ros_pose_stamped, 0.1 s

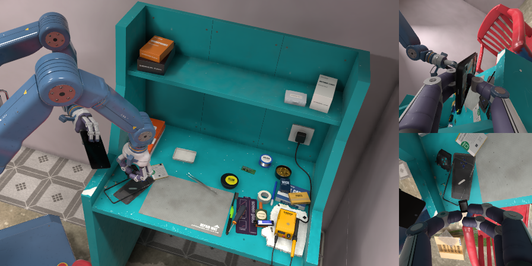R 494 -249 137, -7 14 -99, 56 -81 -15, 3, tips 0 -14 130, 12 11 132, -12 1 130. L 423 -54 155, 3 -100 -1, -38 0 -93, 0, tips 0 7 145, 12 -6 146, -12 -6 146. Camera 145 -1153 1218, 40 62 -67, 87 -48 8
right_pose: {position: {x: 0.4936, y: -0.2486, z: 0.1374}, orientation: {x: -0.952, y: -0.295, z: 0.014, w: 0.077}}
right_gripper: {position: 0.0031}
right_thumb: {thumb_x: 0.0000, thumb_y: -0.0139, thumb_z: 0.1301}
right_index: {index_x: 0.0115, index_y: 0.0113, index_z: 0.1316}
right_middle: {middle_x: -0.0115, middle_y: 0.0012, middle_z: 0.1295}
left_pose: {position: {x: 0.4231, y: -0.0544, z: 0.1548}, orientation: {x: 0.146, y: -0.694, z: 0.694, w: 0.125}}
left_gripper: {position: 0.0000}
left_thumb: {thumb_x: 0.0000, thumb_y: 0.0073, thumb_z: 0.1447}
left_index: {index_x: 0.0115, index_y: -0.0061, index_z: 0.1461}
left_middle: {middle_x: -0.0115, middle_y: -0.0061, middle_z: 0.1460}

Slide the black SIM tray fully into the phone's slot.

right_pose: {position: {x: 0.4465, y: -0.2182, z: 0.1654}, orientation: {x: -0.975, y: -0.196, z: 0.038, w: 0.096}}
right_gripper: {position: 0.0000}
right_thumb: {thumb_x: 0.0000, thumb_y: -0.0104, thumb_z: 0.1284}
right_index: {index_x: 0.0115, index_y: 0.0048, index_z: 0.1284}
right_middle: {middle_x: -0.0115, middle_y: 0.0019, middle_z: 0.1296}
left_pose: {position: {x: 0.4226, y: -0.0543, z: 0.1553}, orientation: {x: 0.145, y: -0.694, z: 0.694, w: 0.125}}
left_thumb: {thumb_x: 0.0000, thumb_y: -0.0109, thumb_z: 0.1355}
left_index: {index_x: 0.0115, index_y: 0.0098, index_z: 0.1382}
left_middle: {middle_x: -0.0115, middle_y: 0.0087, middle_z: 0.1390}
